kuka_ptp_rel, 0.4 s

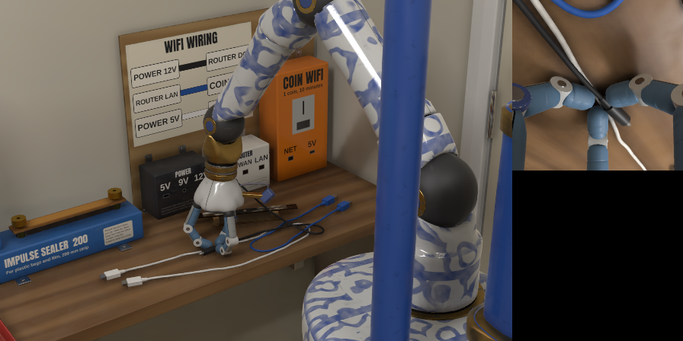R joints -13 39 10 108 -1 31 -105, 475 187 0, 0 11 -99, -60 80 9, 11, tips 0 -12 133, 14 8 133, -12 7 134. Torso joints 500. Base. Camera -832 681 790, 83 -37 -41, -41 -91 -2

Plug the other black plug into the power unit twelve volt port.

GRIP(7.5)
SET_thumb({thumb_x 0.0, thumb_y 4.6, thumb_z -0.4})
